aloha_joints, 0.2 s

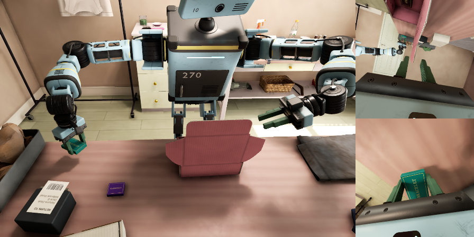R joints 126 84 -114 94 -90 76 -51, 425 -557 77, 1 0 -100, 87 -49 1, 55. L joints 135 50 -117 93 -6 49 95, 544 137 284, 2 -93 -37, 100 4 -4, 31. Torso joints 421. Base. Camera 1044 -178 687, -79 5 -61, 5 100 1
[2.353, 0.881, -2.049, 1.617, -0.110, 0.857, 1.659, 0.28, 2.202, 1.464, -1.992, 1.647, -1.571, 1.331, -0.884, 0.50, 0.421, 0.000, 0.000, 0.000]

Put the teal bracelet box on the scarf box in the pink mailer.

[2.354, 0.881, -2.049, 1.618, -0.110, 0.857, 1.659, 0.28, 2.205, 1.464, -1.987, 1.646, -1.570, 1.341, -0.884, 0.47, 0.421, 0.000, 0.000, 0.000]
